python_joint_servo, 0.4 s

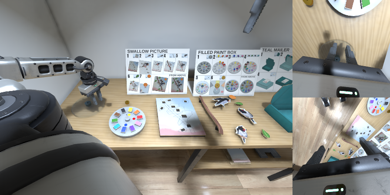R joints 147 -4 -121 60 -26 98 -129, 402 30 475, 0 0 -100, 0 100 0, 110. L joints 86 108 -103 100 -91 73 -80, 245 568 89, 0 0 -100, -95 -30 0, 28. Torso joints 428. Base. Head 44 41. Camera 101 59 510, 54 52 -66, 70 -72 0
right.servo_j([2.568, -0.064, -2.108, 1.044, -0.458, 1.711, -2.245])
right.gripper.move(0.110)
left.servo_j([1.498, 1.889, -1.799, 1.747, -1.597, 1.274, -1.403])
left.gripper.move(0.028)
torso.move(0.428)
base.move(0.000, 0.000, 0.000)
head.move(0.769, 0.716)

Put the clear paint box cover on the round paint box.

right.servo_j([2.568, -0.063, -2.110, 1.049, -0.458, 1.707, -2.244])
left.servo_j([1.533, 1.863, -1.891, 1.410, -1.500, 1.221, -1.730])
torso.move(0.429)
head.move(0.767, 0.715)
